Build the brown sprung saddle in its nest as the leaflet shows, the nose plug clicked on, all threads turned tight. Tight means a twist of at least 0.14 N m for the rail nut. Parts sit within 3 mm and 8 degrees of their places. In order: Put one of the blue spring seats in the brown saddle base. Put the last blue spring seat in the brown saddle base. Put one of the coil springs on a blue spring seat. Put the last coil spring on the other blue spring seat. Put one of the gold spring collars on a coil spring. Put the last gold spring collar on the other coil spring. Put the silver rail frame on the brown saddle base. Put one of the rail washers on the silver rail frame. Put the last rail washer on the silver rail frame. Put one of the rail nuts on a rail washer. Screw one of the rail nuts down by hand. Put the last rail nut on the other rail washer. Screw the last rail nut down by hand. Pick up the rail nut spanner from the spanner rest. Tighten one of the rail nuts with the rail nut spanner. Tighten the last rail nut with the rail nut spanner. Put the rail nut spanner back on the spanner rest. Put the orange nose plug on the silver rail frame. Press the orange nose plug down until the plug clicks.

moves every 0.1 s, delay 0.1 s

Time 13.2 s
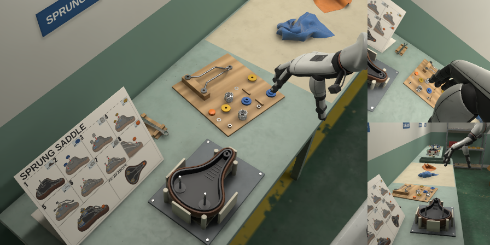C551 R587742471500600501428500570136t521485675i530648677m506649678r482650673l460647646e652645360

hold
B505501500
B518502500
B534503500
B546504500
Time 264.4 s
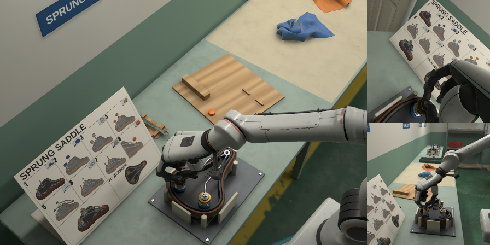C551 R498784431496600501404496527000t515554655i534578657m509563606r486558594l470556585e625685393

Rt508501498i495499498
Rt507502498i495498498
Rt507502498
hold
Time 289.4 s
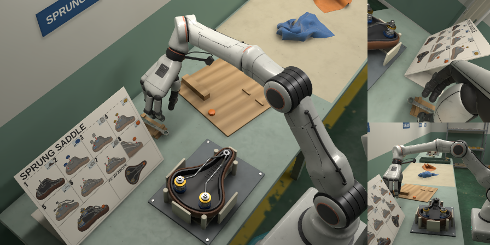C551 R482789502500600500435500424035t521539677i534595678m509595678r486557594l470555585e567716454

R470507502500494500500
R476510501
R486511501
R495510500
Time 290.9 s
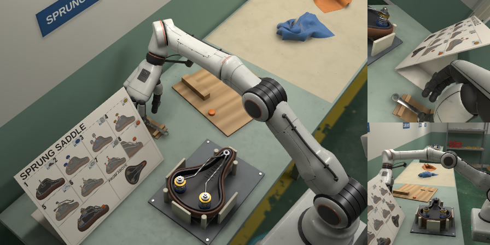C551 R471795503500600499440500420035t521539677i534595678m509595678r486557594l470555585e559728458

hold
R500503500
R500508501
R500515501
R501519501
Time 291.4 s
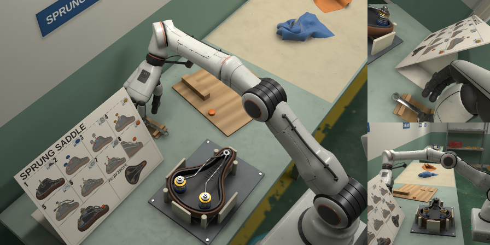C551 R471797503500600500440500420035t521539677i534595678m509595678r486557594l470555585e558729458

R501518500
R501515500501499501500
R501512500
R501507499500500500500
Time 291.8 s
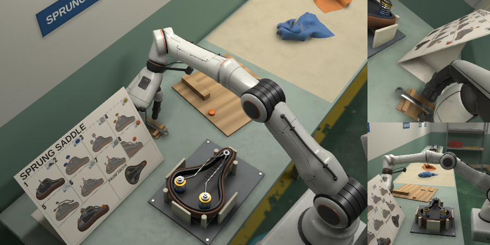C551 R471805504500600500440500420035t521539677i534595678m509595678r486557594l470555585e558730459

R501503499
hold
hold
hold
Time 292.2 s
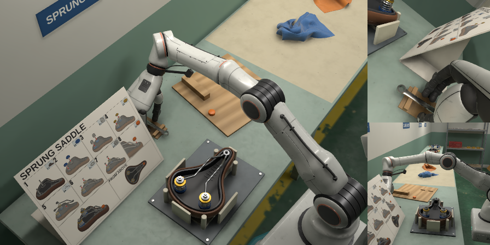C551 R471807504500600500440500420035t521539677i534595678m509595678r486557594l470555585e558731459

Rt500505500i500495500m500496500
hold
Ri500495500m500496500
Rt500504500i500495500m500496500
Rt500504500i500495500m500496500
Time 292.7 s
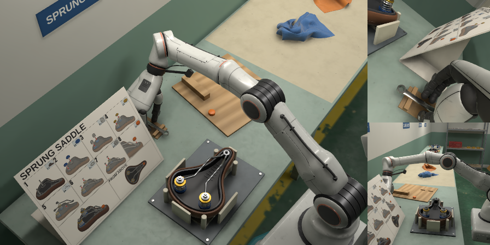C551 R471807504500600500440500420025t522543677i534588678m509590678r486557594l470555585e558731459

Rt500505500i500494500m500496500
Rt500505500i500494500m500496500
Rt500505500i500494500m500496500
Rt500505500i500494500m500495500
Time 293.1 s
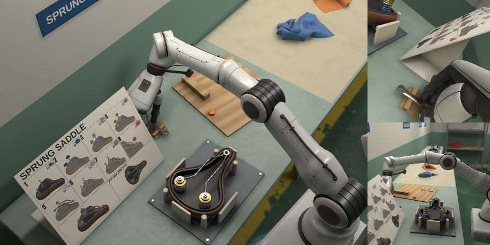C551 R471807504500600500440500420014t522548677i534581678m509585678r486557594l470555585e558731459

Rt500506499m500495500
Rt500501499i499499499m500495500
Ri499500499m500499500
Rt501513497i498492498m500497498r500500498l501500498
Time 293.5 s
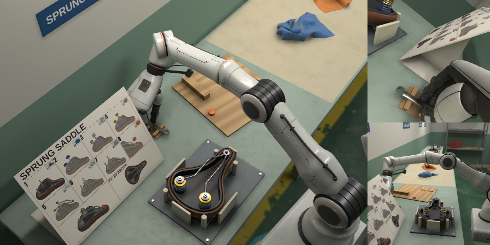C551 R471807504500600500440500420011t522548677i534580678m509580678r486557594l470555585e558731459

Rt502523493i498487496m500493496r500500496l501500496
Rt503531489i497484494m499488494r500500496
Rr500500496l501501496
Rr500500496l501501496
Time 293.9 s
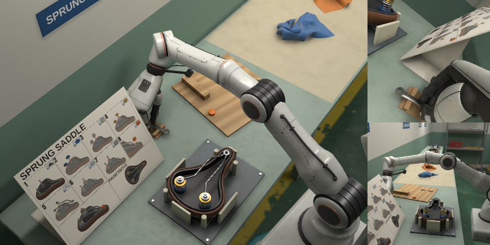C551 R471807504500600500440500420007t521551677i534578678m509581678r486557589l470556581e558731459

Rr500500496
Rr500501496l500501497
Rr500501496l500501497
hold
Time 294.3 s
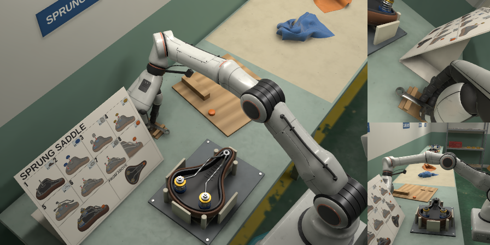C551 R471807504500600500440500420007t521551677i534578678m508581678r487558584l470557576e558731459

R500499501t504528490r499501497l500501497 B499500500
R499499503 B497501500
R498499504r499502498l500501498 B495501500
R497499506 B493502500
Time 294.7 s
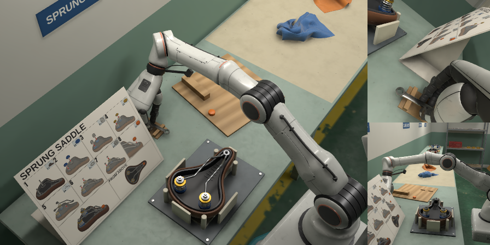C551 R471807504500600500440500420007t521551677i534578678m508581678r486559581l469558573e558733459

R496499507 B491502500
R495499508r500502498l500501499 B490503500
R495499508 B490503500
R496500508 B490502500
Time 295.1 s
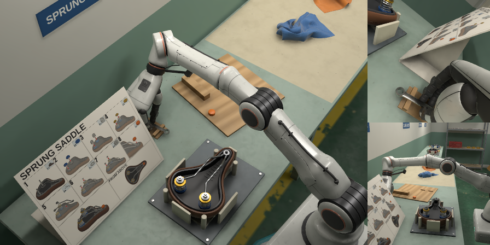C551 R471807504500600500440500420007t521551677i534578678m508581678r486561579l469560572e557741458

R497499507 B491502500
R498499506 B493502500
R498499503 B495501500
R499500501
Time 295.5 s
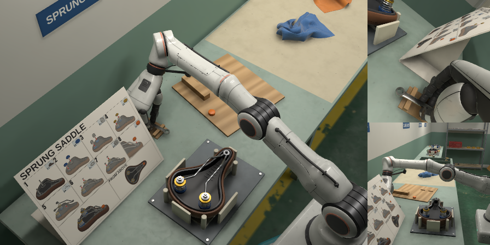C551 R471807504500600500440500420007t521551677i534578678m508581678r486561579l469560572e557751458

R501499500
hold
hold
R502490499
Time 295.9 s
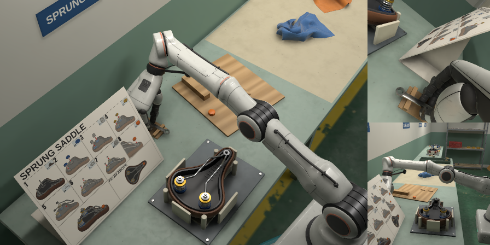C551 R471807504500600500440500420007t521551677i534578678m508581678r486561579l469560572e557752458

R502482498
R505480496
R509484494
R512484492
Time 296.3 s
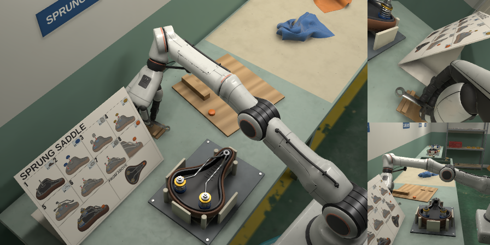C551 R473800503500600500440500420007t521551677i534578678m508581678r486561579l469560572e559745457

R512485492
R512484491
R517473488
R523460484
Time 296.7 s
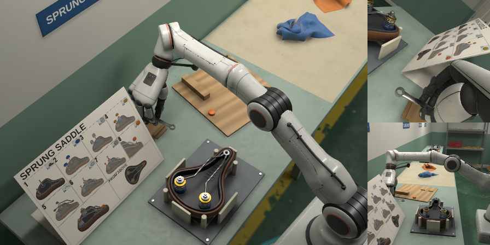C551 R478793498500600500440500420007t521551677i534578678m508581678r486561579l469560572e564729452

R522449485
R519447487
R523457486499501499500m499487494
R531468481499502498500
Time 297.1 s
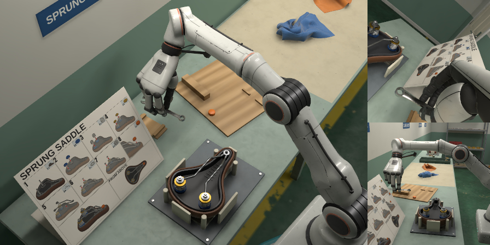C551 R487772492499600500439500420007t521551677i534578678m508580678r486561579l469560572e573714444

R535481474499503497500
R535493468499504497500
R533499462498505497500
R530499456498506497500
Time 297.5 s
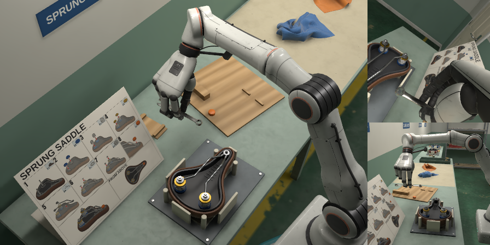C551 R502768479502600499435501424007t521550677i534578678m508580677r486561579l469560572e586698430

R527499451498506497500
R524499449498506497500
R520499449498506497500
R518499448498506497500
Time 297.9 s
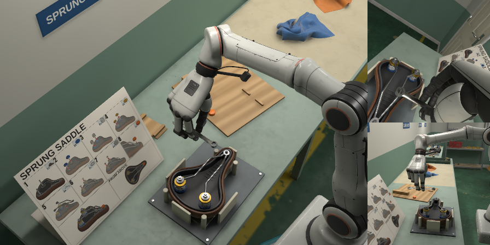C551 R511768460505600497428502430007t521550677i534578678m508580677r486561579l469560572e597690416

R516499446498506497500
R514499447498506497500
R513499447498506497500
R512499447497505498500
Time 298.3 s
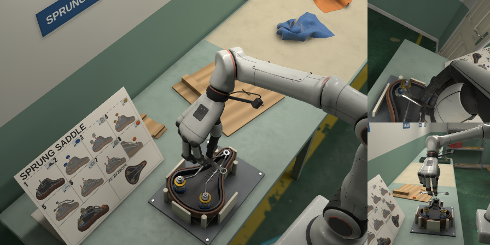C551 R518768433510599494421504438007t521550677i534578678m508580677r486561579l469560572e614685397

R512499447497505499500
R512499447498505498500
R514499448498505498500
R516501447498504499500
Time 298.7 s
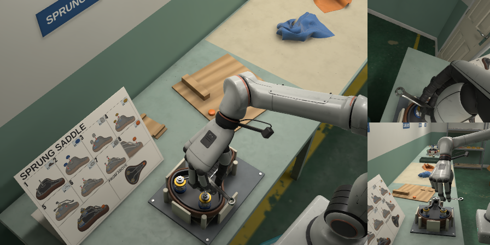C551 R523768412512599492418505443007t521550677i534578678m508580677r486561579l469560572e625686390

R517508454498503500500
R516517466
R511521480
R505519491
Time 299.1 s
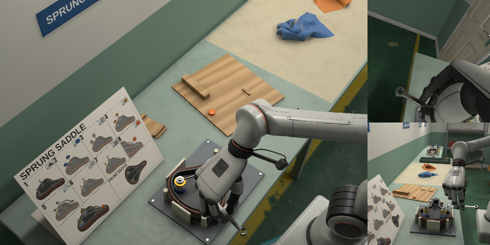C551 R529774394513599490416505447007t521550677i534578678m508580677r486561579l469560572e640689386

R501511499
R500504501
hold
hold
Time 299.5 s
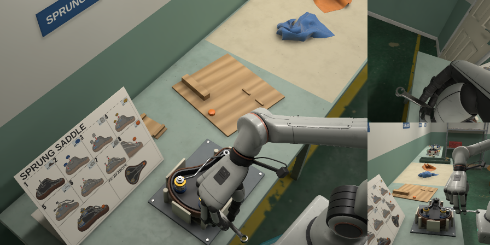C551 R530778393512599489416505446007t521550677i534578678m508580677r486561579l469560572e641689386

hold
hold
R500500501
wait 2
R500499501
R501499502
R503499504499499501500
